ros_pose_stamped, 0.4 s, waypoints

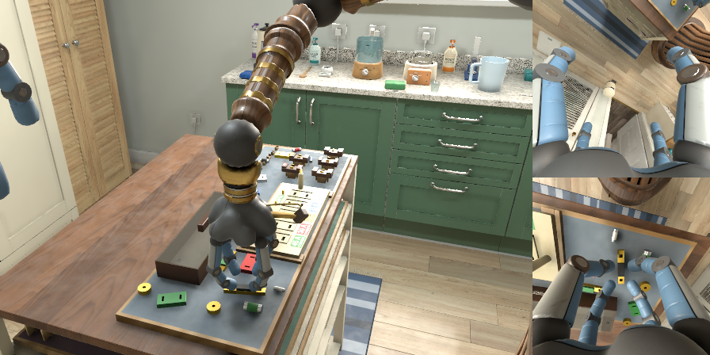R 494 102 62, 0 0 -100, 39 92 0, 40, tips 0 -30 179, 30 0 179, 0 30 179, -30 0 179. L 522 555 509, 0 0 -100, 0 -100 0, 195, tips 0 110 179, 110 0 179, 0 -110 179, -110 0 179. Base. Camera 92 719 664, 44 -77 -46, -87 -48 -2
right_pose: {position: {x: 0.4937, y: 0.1024, z: 0.0625}, orientation: {x: -0.197, y: -0.980, z: 0.000, w: 0.001}}
right_gripper: {position: 0.0398}
right_thumb: {thumb_x: 0.0000, thumb_y: -0.0295, thumb_z: 0.1789}
right_index: {index_x: 0.0300, index_y: -0.0002, index_z: 0.1788}
right_middle: {middle_x: 0.0000, middle_y: 0.0299, middle_z: 0.1787}
right_ring: {ring_x: -0.0300, ring_y: 0.0004, ring_z: 0.1792}
left_pose: {position: {x: 0.5225, y: 0.5549, z: 0.5091}, orientation: {x: 1.000, y: 0.000, z: -0.001, w: 0.000}}
left_gripper: {position: 0.1954}
left_thumb: {thumb_x: 0.0000, thumb_y: 0.1097, thumb_z: 0.1788}
left_index: {index_x: 0.1099, index_y: 0.0000, index_z: 0.1788}
left_middle: {middle_x: 0.0000, middle_y: -0.1098, middle_z: 0.1788}
left_ring: {ring_x: -0.1098, ring_y: 0.0000, ring_z: 0.1788}
base: {forward: 0.0000, left: 0.0000, turn_left: 0.000}

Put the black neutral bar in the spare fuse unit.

right_pose: {position: {x: 0.4934, y: 0.1028, z: 0.0389}, orientation: {x: -0.193, y: -0.981, z: -0.001, w: 0.001}}
right_gripper: {position: 0.0399}
right_index: {index_x: 0.0301, index_y: -0.0002, index_z: 0.1787}
right_middle: {middle_x: 0.0000, middle_y: 0.0300, middle_z: 0.1786}
right_ring: {ring_x: -0.0302, ring_y: 0.0004, ring_z: 0.1791}
left_pose: {position: {x: 0.5221, y: 0.5546, z: 0.5093}, orientation: {x: 1.000, y: 0.000, z: -0.001, w: 0.000}}
base: {forward: 0.0000, left: 0.0001, turn_left: 0.000}
